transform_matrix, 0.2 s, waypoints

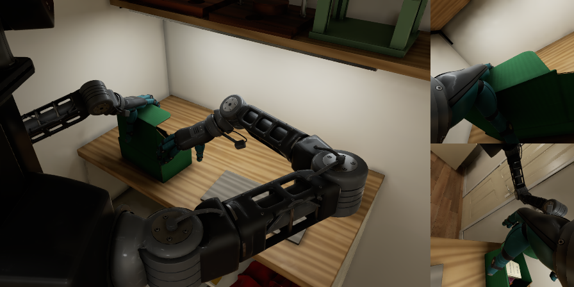R 491 -187 145, 21 36 -91, -42 87 25, 96, tips 15 -12 123, 21 104 125, 4 107 125, -13 107 121. L 645 -47 158, 18 -14 -97, -89 40 -22, 96, tips 15 36 106, 21 -130 106, 4 -130 108, -12 -132 104. Base. Camera -278 -326 778, 80 4 -60, 5 -100 0
right matrix: -0.883 -0.418 0.213 0.491 -0.326 0.873 0.362 -0.187 -0.338 0.250 -0.908 0.145; gripper: 0.096; thumb: 0.015 -0.012 0.123; index: 0.021 0.104 0.125; middle: 0.004 0.107 0.125; ring: -0.013 0.107 0.121
left matrix: -0.418 -0.891 0.178 0.645 -0.907 0.397 -0.143 -0.047 0.057 -0.221 -0.974 0.158; gripper: 0.096; thumb: 0.015 0.036 0.106; index: 0.021 -0.130 0.106; middle: 0.004 -0.130 0.108; ring: -0.012 -0.132 0.104
base: 0.000 0.000 0.000

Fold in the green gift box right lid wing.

right matrix: -0.883 -0.418 0.213 0.491 -0.326 0.873 0.362 -0.187 -0.338 0.250 -0.907 0.146; thumb: 0.014 -0.013 0.123; index: 0.021 0.106 0.125; middle: 0.004 0.106 0.125
left matrix: -0.411 -0.897 0.160 0.642 -0.910 0.393 -0.136 -0.044 0.060 -0.202 -0.978 0.135; thumb: 0.015 0.036 0.107; index: 0.021 -0.129 0.107; ring: -0.013 -0.131 0.104
